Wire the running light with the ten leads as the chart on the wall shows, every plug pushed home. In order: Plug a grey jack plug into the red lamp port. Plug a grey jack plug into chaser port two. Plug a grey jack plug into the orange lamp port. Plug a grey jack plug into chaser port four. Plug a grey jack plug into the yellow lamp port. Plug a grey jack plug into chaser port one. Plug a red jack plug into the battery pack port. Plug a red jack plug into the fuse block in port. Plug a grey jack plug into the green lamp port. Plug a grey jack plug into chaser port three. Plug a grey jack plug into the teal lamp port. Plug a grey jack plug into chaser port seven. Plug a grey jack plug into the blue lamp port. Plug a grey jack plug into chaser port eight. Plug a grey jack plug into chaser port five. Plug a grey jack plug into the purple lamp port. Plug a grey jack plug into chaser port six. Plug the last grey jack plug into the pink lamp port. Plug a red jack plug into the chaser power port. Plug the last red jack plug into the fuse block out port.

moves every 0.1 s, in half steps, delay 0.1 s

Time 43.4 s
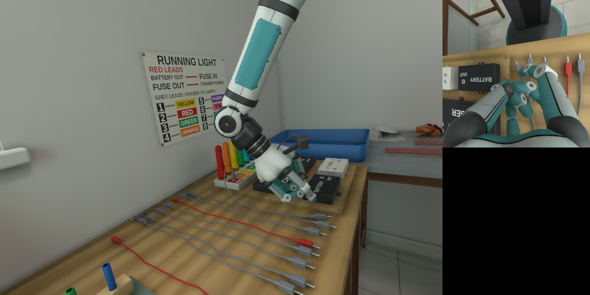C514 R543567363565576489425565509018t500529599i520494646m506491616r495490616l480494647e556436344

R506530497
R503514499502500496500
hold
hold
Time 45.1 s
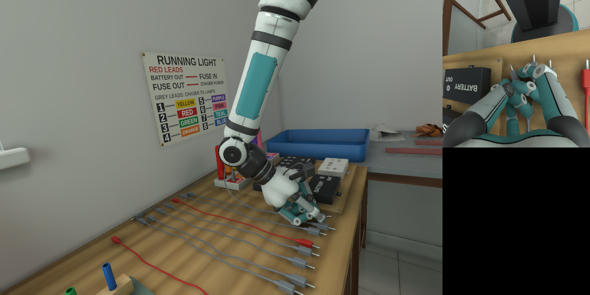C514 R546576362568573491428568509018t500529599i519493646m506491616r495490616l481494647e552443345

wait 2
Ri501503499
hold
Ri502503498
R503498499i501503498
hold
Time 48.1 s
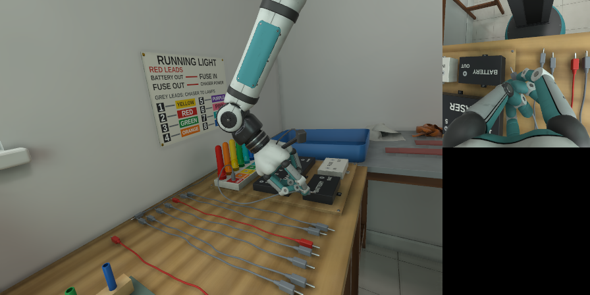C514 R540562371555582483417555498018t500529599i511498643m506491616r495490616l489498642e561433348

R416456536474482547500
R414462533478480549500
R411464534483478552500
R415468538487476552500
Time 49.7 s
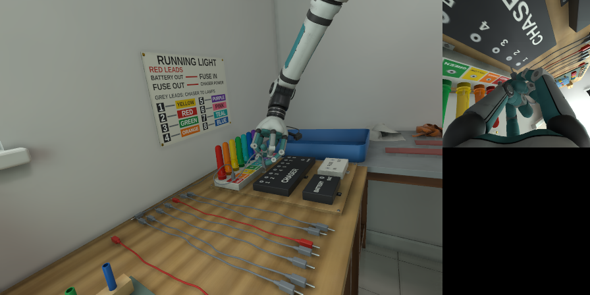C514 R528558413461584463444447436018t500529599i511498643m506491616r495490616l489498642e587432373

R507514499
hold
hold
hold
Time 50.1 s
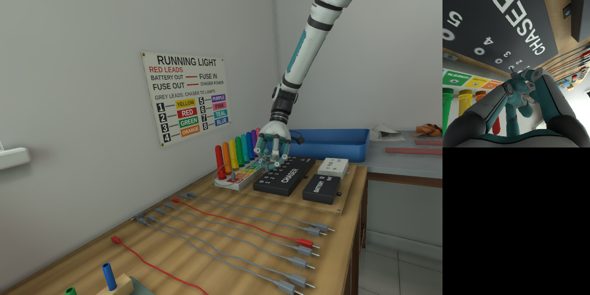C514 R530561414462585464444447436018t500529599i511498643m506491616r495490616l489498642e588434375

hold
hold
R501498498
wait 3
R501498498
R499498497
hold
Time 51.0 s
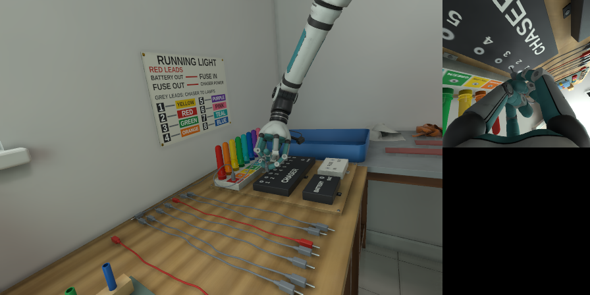C514 R530561413462585464444447436018t500529599i511498643m506491616r495490616l489498642e588434374

hold
hold
hold
R501500498500490500500
R499500497498482499500
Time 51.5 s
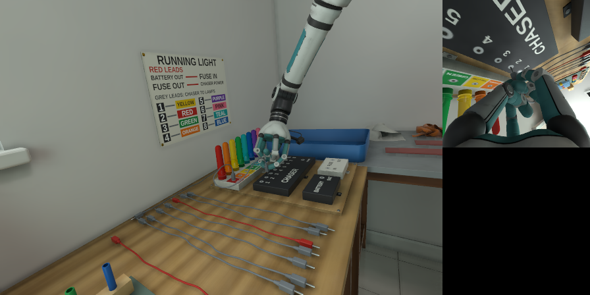C514 R529561413462585464444447436018t500529599i511498643m506491616r495490616l489498642e588434374

R496500498498478499500
R496500498498480499500
R495502497498488499500
R495502497
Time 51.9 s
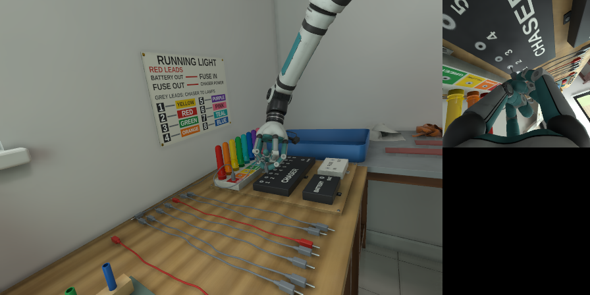C514 R529561413468585457454447429018t500529599i511498643m506491616r495490616l489498642e585437376

R496504495
R495504497
R495504497
R495502497
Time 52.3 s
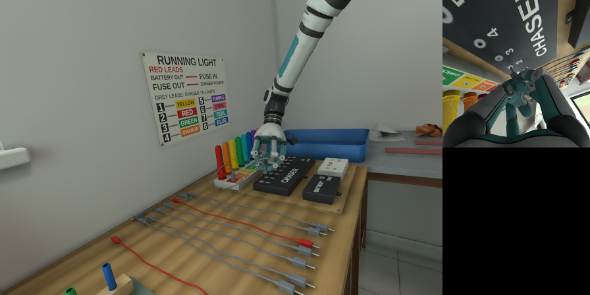C514 R528562412469585457455447428018t500529599i511498643m506491616r494490616l489498642e584438376

R500502500498500504500
R505502503494500506500
R508502507492500507500
R510504507492500507500
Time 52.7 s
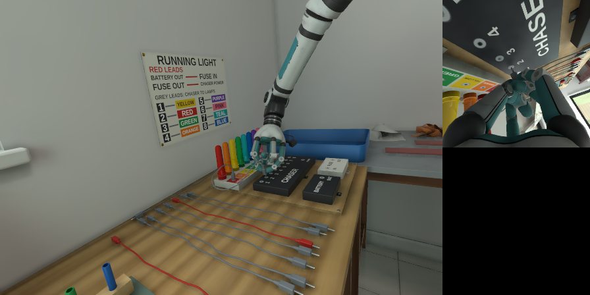C514 R527563413467583454456444430018t500529599i511499643m506491616r495490616l489498642e585440378

R509504505492500507500
R507502504493500505500
hold
R503502499
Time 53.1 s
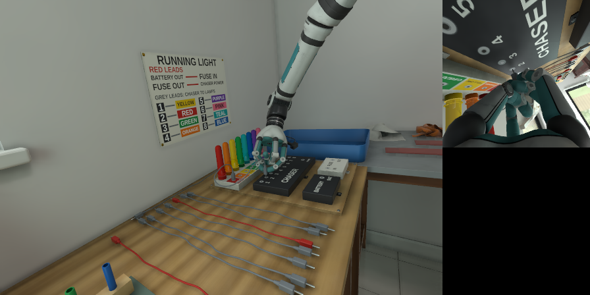C514 R528563414464579450458439433018t500529599i511499643m506491616r495490616l489499642e586443380

hold
hold
hold
R503504499
R503508499
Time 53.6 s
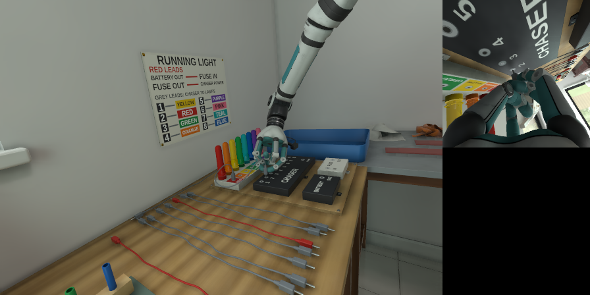C514 R528564414463578450459438433018t500529599i511500643m506491616r495490616l489500642e586443381

R503510499
R501512498
R501510498
R502508496
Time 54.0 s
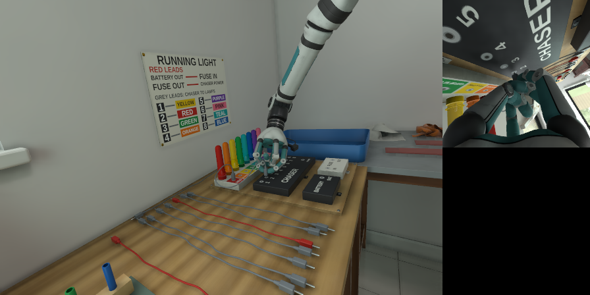C514 R529565414463578450459438433018t500529599i511501642m506491616r494490616l489501641e586444381

R502508496
hold
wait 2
Ri506497500l494498500
Rl494497500
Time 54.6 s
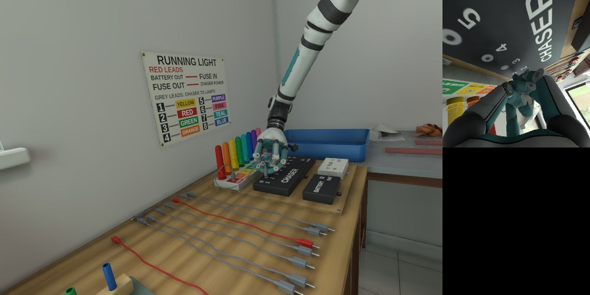C514 R529566414463578450459438433018t500529599i511502642m506491616r495490616l489501641e585445382

Rl494497500
Ri506497499l494497499
Ri507495503l493496503
Ri503496504l497496504
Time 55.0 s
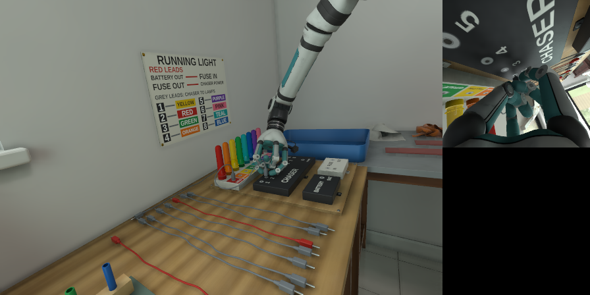C514 R529566414463578450459438433018t500529599i518498641m506491616r494490616l483498640e585445382

Ri498498502l502498502
Ri497499502l503499502
Ri499499502l501499502
hold
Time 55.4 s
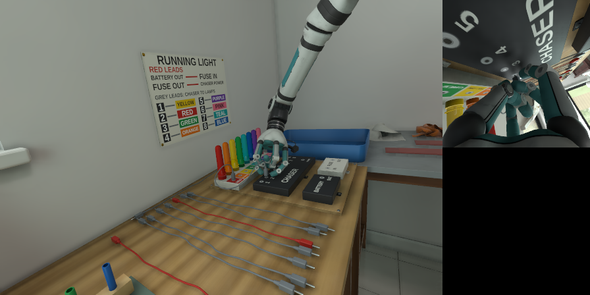C514 R529566414463578450459438433018t500529599i519495645m506491616r495490616l482495644e585445382

Rl499499502
Ri501499501
R501498498501500498500i501498502
R499494497511502492500i501497502
R497488494523504483500i502496502
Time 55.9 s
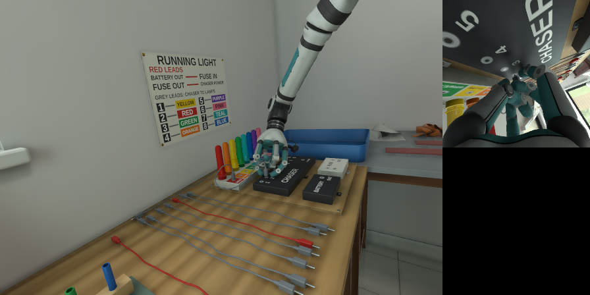C514 R529566414465581452457441432018t500529599i519494647m506491616r494490616l480494647e585443380

R496482491533508473500i502496502
R493478487542510464500i501499500
R492478486546512461500i499502499
R491480488545510463500
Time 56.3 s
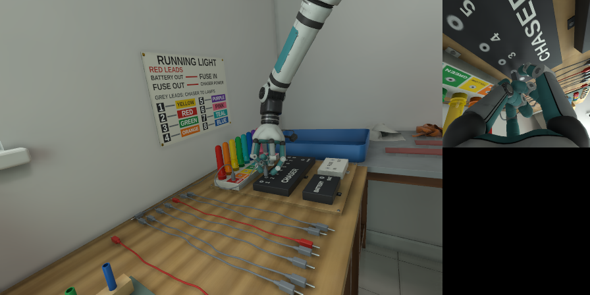C514 R528563413481595476443469424018t500529599i520491648m506491616r495490616l480494647e582433371

R493484492537508470500i499502499
R496488495526506478500
R499492497513504489500
hold
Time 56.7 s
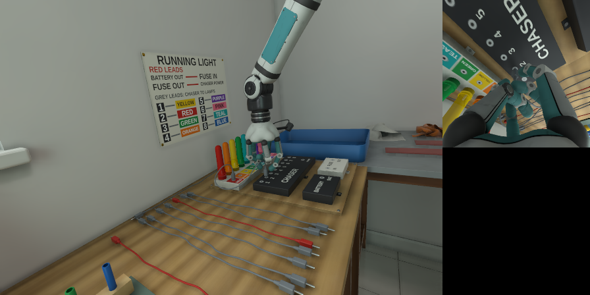C514 R527561412500600500435500424018t500529599i519493647m506491616r494490616l480494647e577426360

hold
hold
Ri493503500l507502500
hold
Ri492503498l507502499
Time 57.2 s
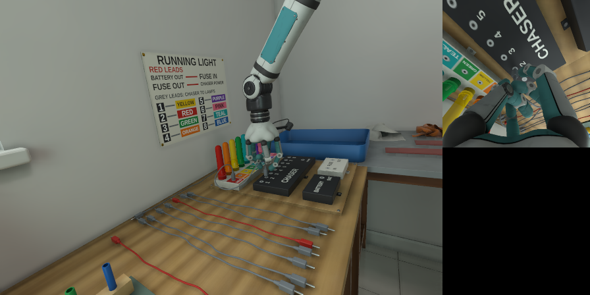C514 R527561412500600500435500424018t500529599i517495647m506491616r495490616l483494647e577426359

Ri490503496l509503497
Ri489503495l510503496
Ri490503495l510503495
Ri490503495l510503495
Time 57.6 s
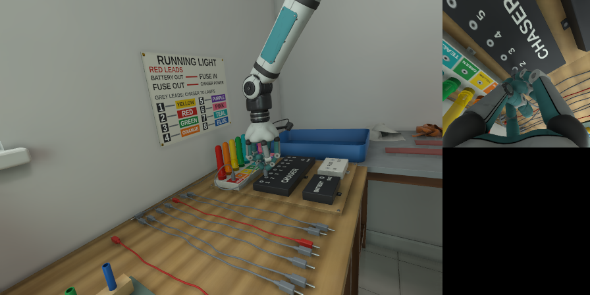C514 R527561412500600500435500424018t500529599i509497645m506491616r494490616l490497646e577426359

Ri489502494l511503494
Ri488501493
Ri486500491
Ri485499491
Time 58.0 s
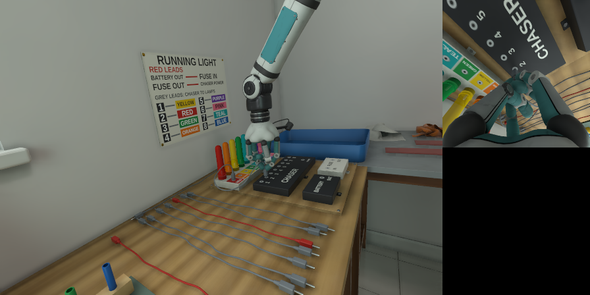C514 R527560412500600500435500424018t500529599i508499645m506491616r495490616l491499646e577426359

Ri485498490
hold
R502502501
R502506501
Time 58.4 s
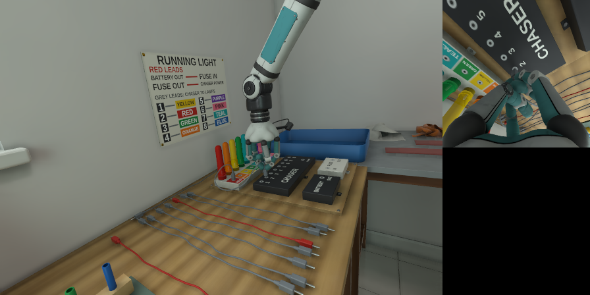C514 R527560412500600500435500424018t500528599i508497645m506491616r495490616l490499646e577426359

R504510500
R504516500i491504496
R505518498i492504497
R505522498i493503498
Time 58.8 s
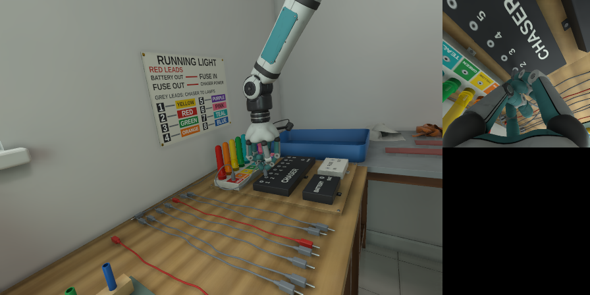C514 R527561412500600500435500424018t500529599i507499644m506491616r495490616l490502646e577427360

R505524498500500500500i492501497
R505526498i491500497
R504526500i490498496
hold
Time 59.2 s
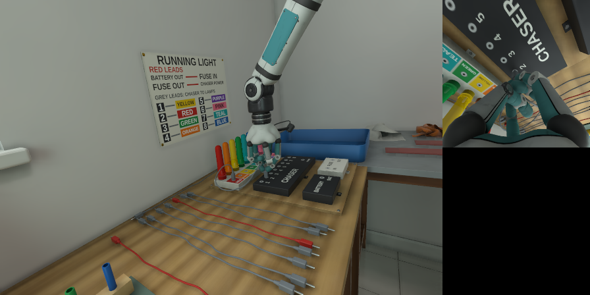C514 R528562412500600500435500424018t500529599i507500644m506491616r495490616l490503645e577427360

hold
hold
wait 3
R504514500
R504508500
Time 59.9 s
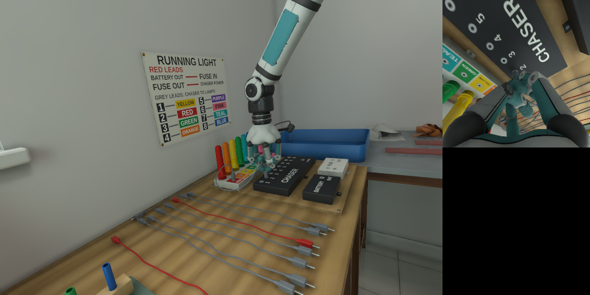C514 R528562412500600500435500424018t500529599i506500644m506491616r495490616l489503645e577427360

R502502501i492500496
R502498501i488500493
Ri485499490
Ri485498490
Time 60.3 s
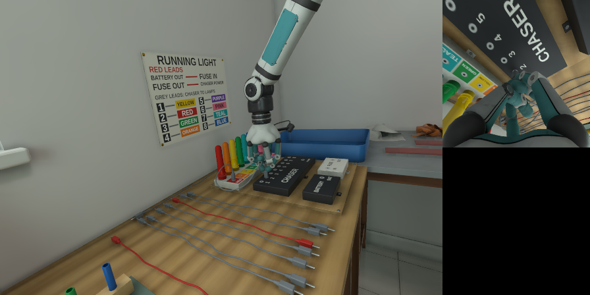C514 R528562413500600500435500424018t500529599i507500645m506491616r494490616l490502646e577427360

Ri484497490
Ri484496490
hold
Ri507498500l494498500
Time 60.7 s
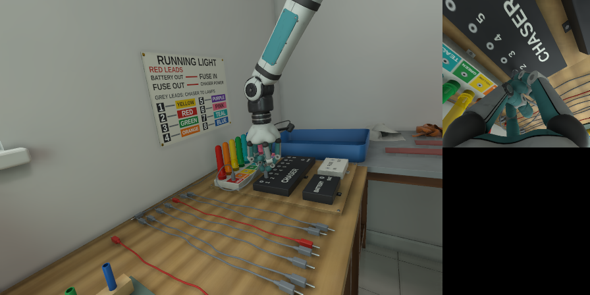C514 R528562412500600500435500424018t500529599i506498644m506491616r495490616l489502646e577427360

Rl493498500
Ri507500500
R503498499i507500500l493498500
Ri509497502l495496501
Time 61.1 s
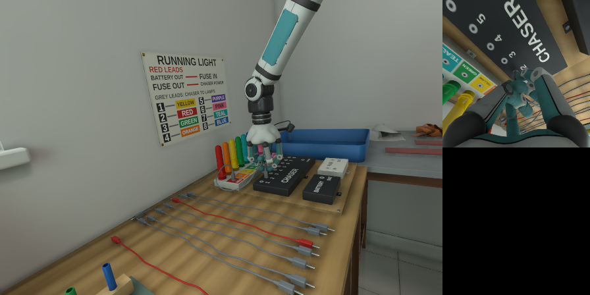C514 R528562413500600500435500424018t500529599i512497644m506491616r495490616l483500646e577427360

R503498499i507497503l497495501
Rl499496501
Ri501499501
Rl501499500
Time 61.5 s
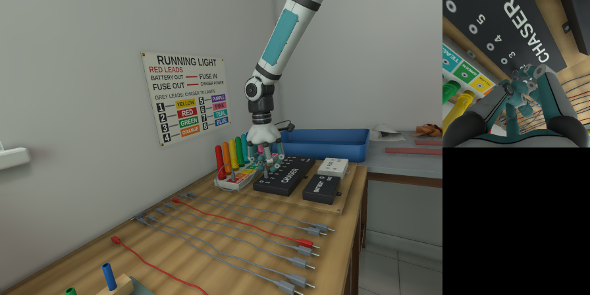C514 R528562413500600500435500424018t500529599i519494646m506491616r495490616l480495646e577427360

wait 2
R500486500502498496500l500499500
R496470498506494489500
R479446493515484481500
R461430488524474472500
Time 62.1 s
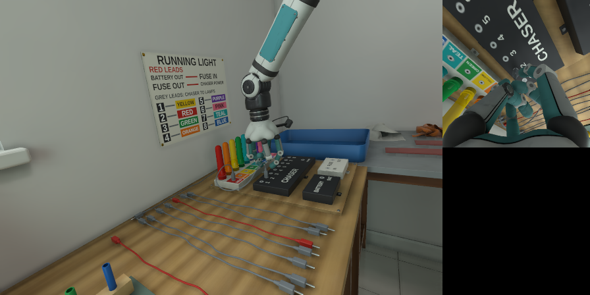C514 R528558413505600503438506422018t500529599i519494646m506491616r494490616l481494646e577426359

R441434484534464466500
R423450483543458467500
R412468482550452475500
R409486482550448484500
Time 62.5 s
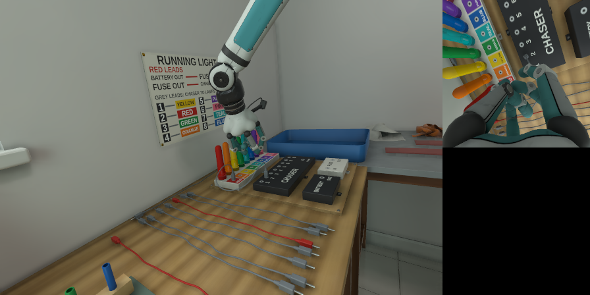C514 R511545410522589539471544415018t500529599i519494646m506491616r495490616l481494646e567425345

R409502487547442494500
R412516491540438501500
R418528492530436507500
R423536495522436510500
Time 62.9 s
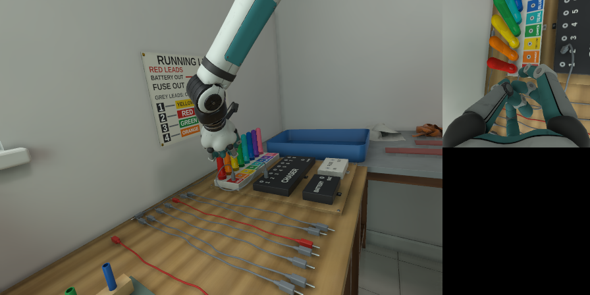C514 R491547409499573568507568427018t500529599i519494646m506491616r494490616l481494646e559429338

R431544497511438508500
R441550500504442505500
R449554502500444504500
R455562503495446502500
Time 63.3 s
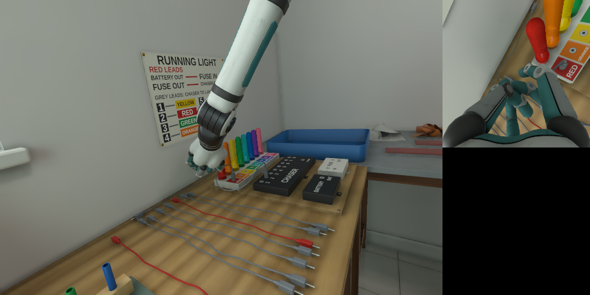C514 R477555408470569566530573439018t500529599i519494646m506491616r494490616l481494646e557433340

R464566503492450498500
R479562505491462495500
R493550505493476496500
R499530502496488498500
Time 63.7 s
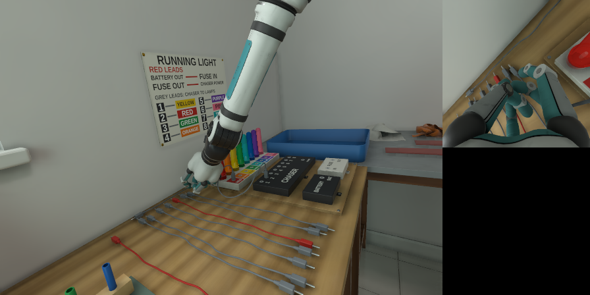C514 R469570408453573550551569448018t500528599i519494646m506491616r495490616l481494646e554443348

R502514501498494499500
hold
hold
hold
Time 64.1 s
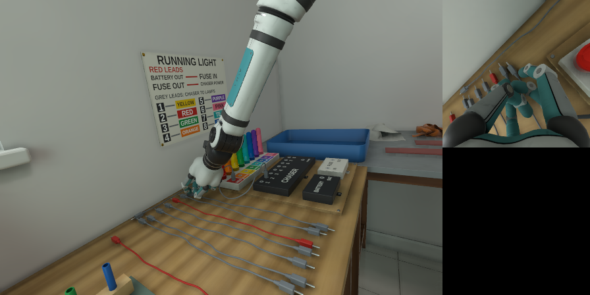C514 R469572408452573548553568449018t500529599i519494646m506491616r495490616l481494646e553444349

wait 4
R504498500
hold
R504498502
hold
hold
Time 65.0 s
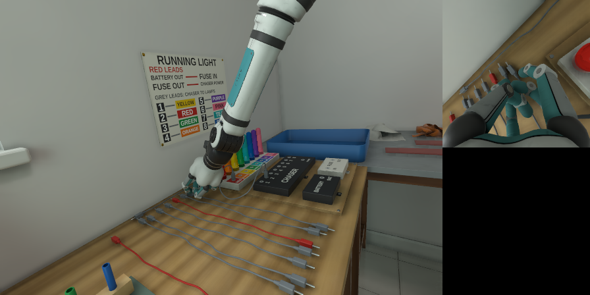C514 R469572409452573548553568449018t500529599i519494646m506491616r494490616l481494646e553444350

hold
R503504499499500502500
R500510500
R499516502
R499516502
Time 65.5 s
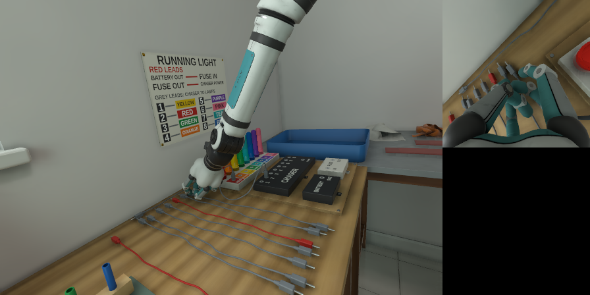C514 R469573409451573548552568449018t500529599i519494646m506491616r495490616l481494646e553446350

R499512502
R496508503
R492504507
R488500509
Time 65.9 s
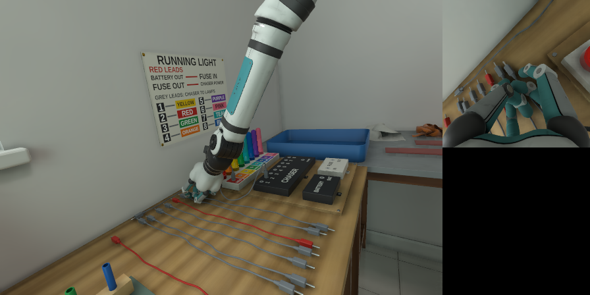C514 R468576409451573548552568449018t500529599i519494646m506491616r494490616l481494646e552448351

R488498509
R491498509
R494498506
R495498504
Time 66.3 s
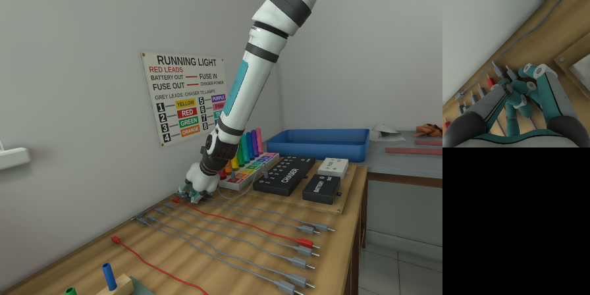C514 R465576411451573548552568449018t500529599i519494646m506491616r495490616l481493646e551450351

hold
hold
hold
hold
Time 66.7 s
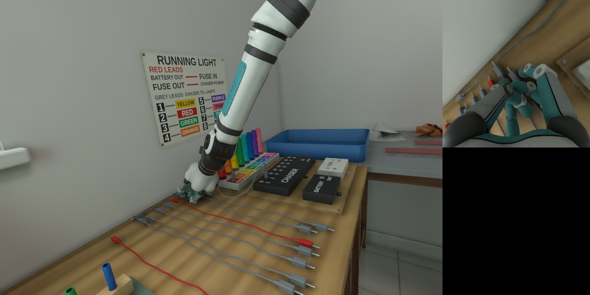C514 R464576411451573548552568449018t500529599i519494646m506491616r494490616l481493646e551450351

hold
Ri493502500l506503500
Ri487504494l512504494
Ri487504493l513505493
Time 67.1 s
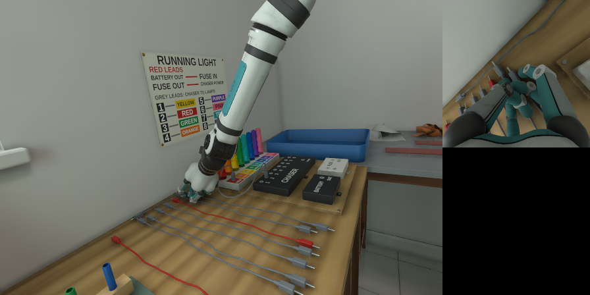C514 R464576411451573548552568449018t500529599i517495647m506491616r495490616l483494646e551450351

Ri487504492l513505492
Ri487503491l513504491
Ri486502491
hold
